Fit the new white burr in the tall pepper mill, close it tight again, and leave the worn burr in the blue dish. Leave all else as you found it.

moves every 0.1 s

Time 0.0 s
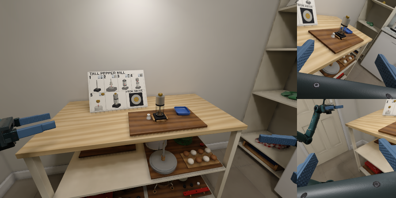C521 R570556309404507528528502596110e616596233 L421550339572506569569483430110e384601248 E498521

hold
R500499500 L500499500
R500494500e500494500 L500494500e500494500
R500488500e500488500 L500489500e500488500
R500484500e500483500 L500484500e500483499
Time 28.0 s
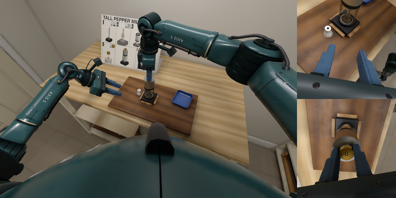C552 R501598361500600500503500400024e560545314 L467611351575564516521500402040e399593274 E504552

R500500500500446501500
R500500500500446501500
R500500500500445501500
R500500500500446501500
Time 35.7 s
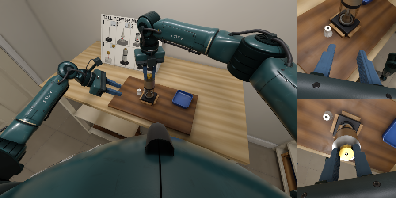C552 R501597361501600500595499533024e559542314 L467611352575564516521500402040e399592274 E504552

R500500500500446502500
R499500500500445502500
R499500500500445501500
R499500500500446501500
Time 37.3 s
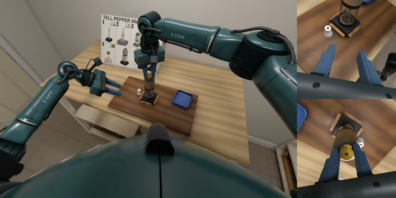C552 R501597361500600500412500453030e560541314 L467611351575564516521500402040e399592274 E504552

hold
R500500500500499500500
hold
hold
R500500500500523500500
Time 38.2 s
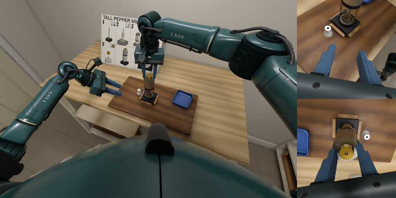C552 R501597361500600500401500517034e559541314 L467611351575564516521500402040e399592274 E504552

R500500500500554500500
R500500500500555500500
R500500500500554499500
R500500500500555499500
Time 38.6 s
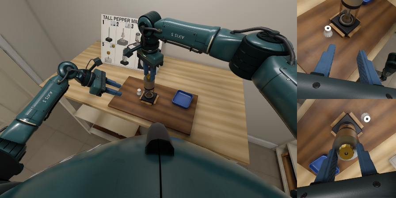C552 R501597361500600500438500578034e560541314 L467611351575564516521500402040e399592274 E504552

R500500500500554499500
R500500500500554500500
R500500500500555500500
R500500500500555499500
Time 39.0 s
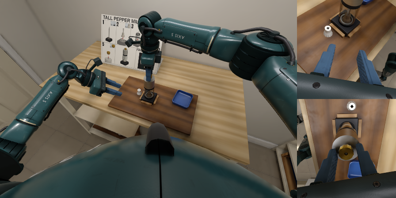C552 R501597361500600500526500596034e560541314 L467611351575564516521500402040e399592274 E504552

R500500500500554499500
R499500500500554499500e500504499
R500500500500554499500
R500501500500554499500
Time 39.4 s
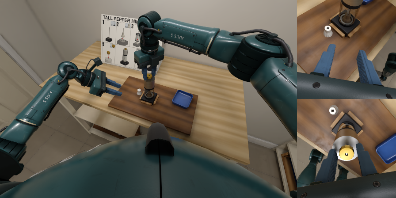C552 R501597361500600500589500545034e559542314 L467611351575564516521500402040e399592274 E504552

R500500500500554500500
R500500500500555500500
R500500500500555499500
R500500500500555499500
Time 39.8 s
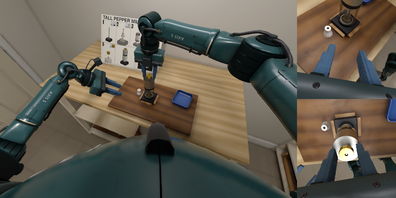C552 R501597361500600500593500464034e560543314 L467611351575564516521500402040e399592274 E504552

R500500500500554499500
R500500500499554499500
R500500500500554500500
R500500500500554499500
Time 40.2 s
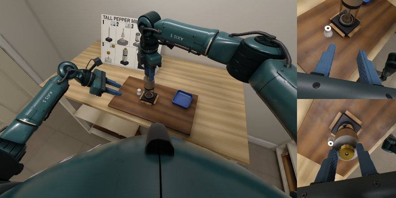C552 R500597361500600500537500407034e560543314 L467611351575564516521500402040e399592274 E504552

R501500500500551499500
R500500500500532500500
R500500500
R500500500500501500500
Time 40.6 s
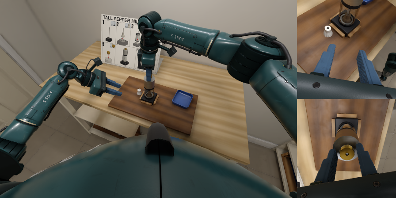C552 R501597361500600500489500401034e560544314 L467611351575564516521500402040e399592274 E504552

R500500500500500500465
hold
hold
hold
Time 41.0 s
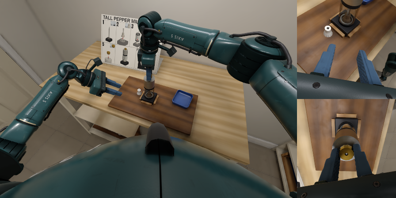C552 R501597361500600500489500401025e560544314 L467611351575564516521500402040e399592274 E504552

hold
hold
R500500500500477500500
R500500500500454500500
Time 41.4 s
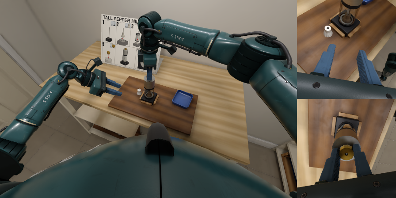C552 R501597361500600500513500401024e560543314 L467611351575564516521500402040e399592274 E504552

R500500500500447500500
R500500500500445501500
R500500500500445501500
R500500500500446501500
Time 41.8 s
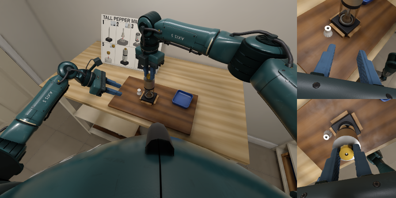C552 R501597361500600500582500443024e560543314 L467611351575564516521500402040e399592274 E504552

R500500500500446500500
R500500500500445500500
R500500500500445501500
R500500500500446501500
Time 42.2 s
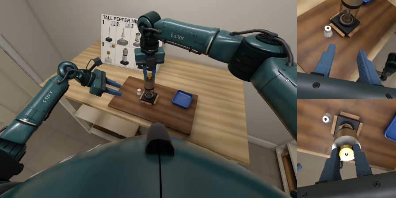C552 R501597361500600500597500523024e560542314 L467611351575564516521500402040e399592274 E504552

R500500500500446501500
R500500500500446501500
R500500500500445501500
R500500500499446501500
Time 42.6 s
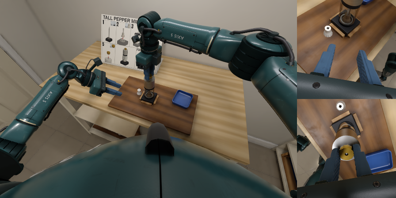C552 R501597361501600501549499587024e560542314 L467611351575564516521500402040e399592274 E504552

R500500500499446501500
R500500500499446501500
R500500500499446502500
R500500500499446501500
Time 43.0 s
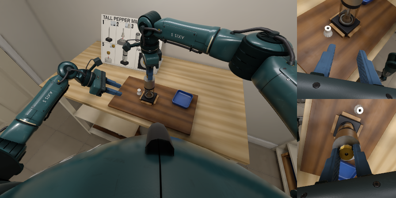C552 R501597361500600500469500595024e560541314 L467611351575564516521500402040e399592274 E504552

R500500500500446501500
R500500499500445501500
R500500500500445500500
R500500500500446500500
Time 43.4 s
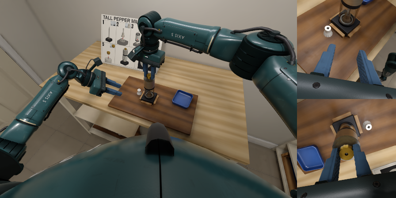C552 R501597361500600500413500550024e560541314 L467611351575564516521500402040e399592274 E504552

R500500500500446501500
R500500500500445501500
R500500500500445500500
R500500500500450500500
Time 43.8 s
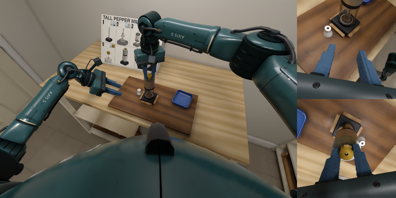C552 R501597361500600500408500461024e560541314 L467611351575564516521500402040e399592274 E504552

R500498500500469500500
R500497500
R500496500500498500500
R499496500
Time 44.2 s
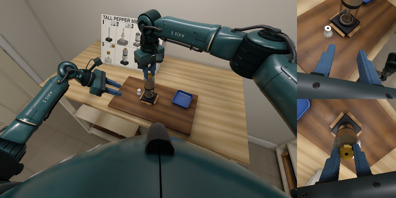C552 R501596361500600500417500444024e560540314 L467611351575564516521500402040e399592274 E504552

R500497500
hold
hold
hold
R500494500
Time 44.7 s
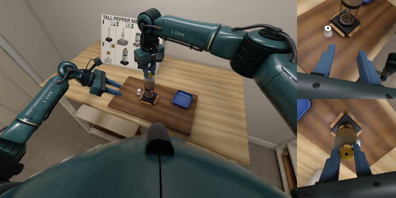C552 R501595361500600500417500444024e560540314 L467611351575564516521500402040e399592274 E504552

R501488500500501500500
R506484495500505500500
R513484488500511500500
R522490481500519500500
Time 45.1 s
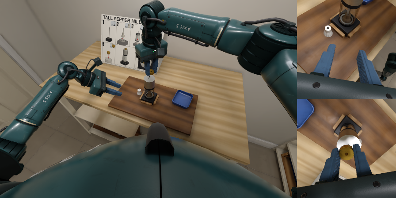C552 R504589358500600501413500452024e565537314 L467611351575564516521500402040e400592274 E504552

R529497474499525500500
R534502469499530500500
R537505467499534499500
R536515468499539499500
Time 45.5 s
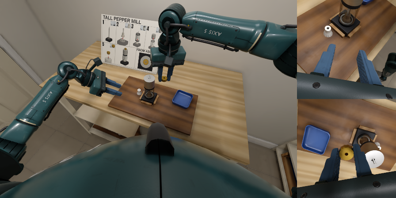C552 R516589348499600501401500487024e584537310 L467611351575564516521500402040e399592274 E504552

R531526471499541499500
R522537479499539500500
R513545487499537500500
R506550494499534499500
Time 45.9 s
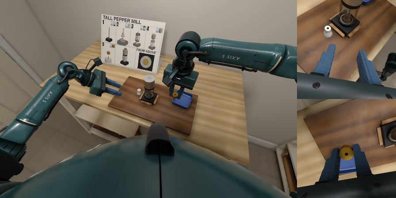C552 R528602337500600500411500545024e596545304 L467611351575564516521500402040e399592274 E504552

R502550498500530499500
R500547499501527500500
R500543499501524500500
R500535500500518500500
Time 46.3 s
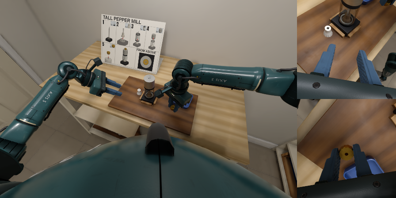C552 R529626336500600500443500582024e594556303 L467611351575564516521500402040e399592274 E504552

R500527500500512500500
R500519500500506500500
R500512500500502500500
R500506500
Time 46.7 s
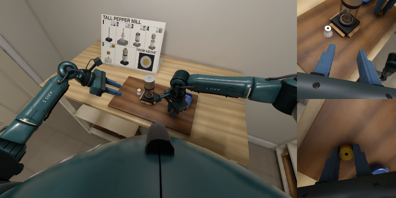C552 R529635336500600499453500588024e593561302 L467611351575564516521500402040e399592274 E504552

hold
hold
R500500500501500500516
hold
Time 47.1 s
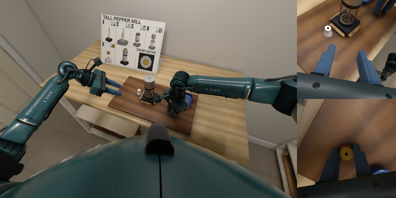C552 R529636336500600500453499588028e593561302 L467611351575564516521500402040e399592274 E504552

hold
hold
hold
hold
R500496500
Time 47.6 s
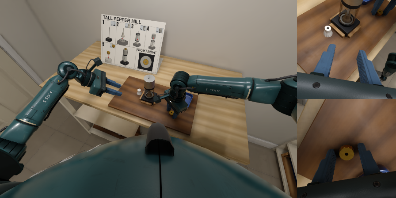C552 R529635336500600500453500588040e593561302 L467611351575564516521500402040e399592274 E504552

R500491500
R500484501500502500500
R500478501501505500500
R500472500502512501507
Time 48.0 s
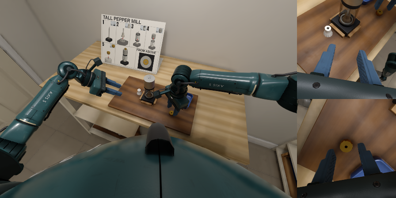C552 R529627336499600502459498591040e594558302 L467611351575564516521500402040e399592274 E504552

R499466501503521502500
R499460502504528503513
R499453502505533505500
R497451504506536506508
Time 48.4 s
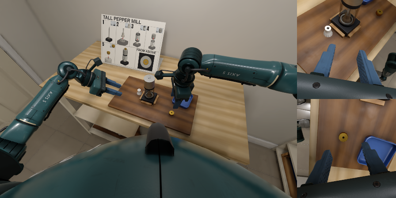C552 R528611337496600509496491600054e599552301 L467611351575564516521500402040e399592274 E504552

R494452507505539507500
R486457514505540509506
R475468524504540510500
R466481531503538510504
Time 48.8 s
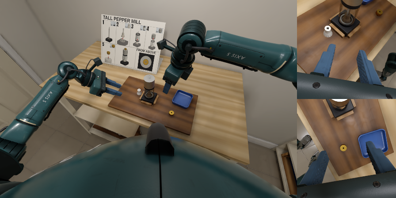C552 R520591345490597521560489579072e596546304 L467611352575564516521500402040e399592274 E504552

R462494534503532510500
R463501534503527509503
R466503531502523508500
R472503525502518507500
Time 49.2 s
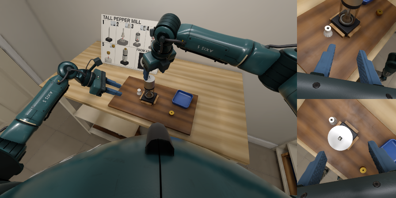C552 R504591359487595529587497549075e580548310 L467611351575564516521500402040e399592274 E504552

R481503517502512505500
R490502509502506503500
R496501504501502501500
hold
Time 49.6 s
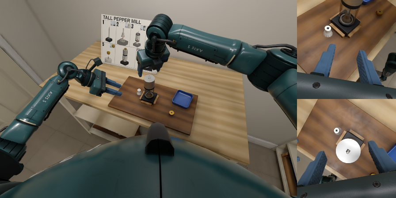C552 R500592362486594531591500541075e575549311 L467611351575564516521500402040e399592274 E504552

R500500500
hold
R500503500
R500510500
R500520500500500500497
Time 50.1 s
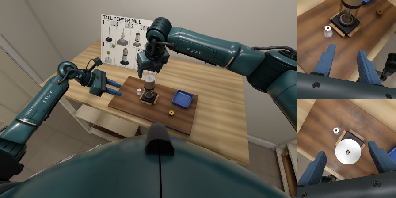C552 R500595362486594531591499542075e575550311 L467611351575564516521500402040e399592274 E504552

R500528500
R500533499500500501494
R500535499
R501531500500500500500
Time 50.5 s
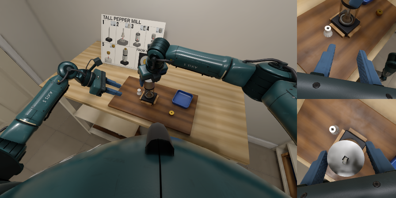C552 R500609362486594531591500542066e575557310 L467611351575564516521500402040e399592274 E504552

R500523500
R499513500
hold
R500501500500500500497
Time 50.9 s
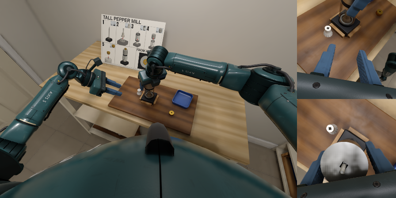C552 R500614362486594531591500542066e574560309 L467611351575564516521500402040e399592274 E504552

R500500500500500500460
R500500500500500500460
R500500500500500500460
R500500500500500500490
R500500500500500500490
R500500500500500500490
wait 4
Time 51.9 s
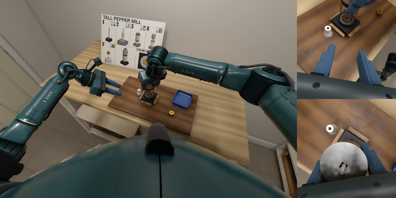C552 R500614362486594531591500542051e574560309 L467611351575564516521500402040e399592274 E504552

R500495500
R500489500
R500480500
R500474500
